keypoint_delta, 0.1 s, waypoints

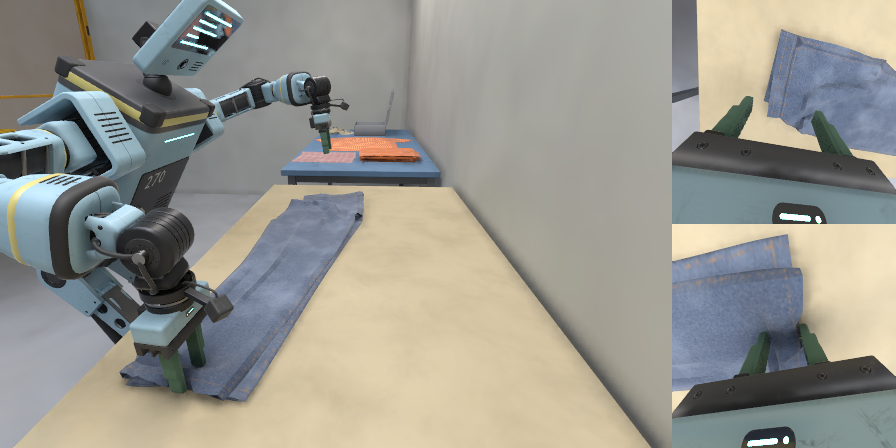R -218 389 452, 2 100 6, -21 6 -98, 42. L -32 212 1378, 15 99 -1, -7 0 -100, 83. Base. Camera 405, 0 34 94, 100 1 0

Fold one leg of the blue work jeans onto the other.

R500501502498501494501500503 L500500499 B500501500
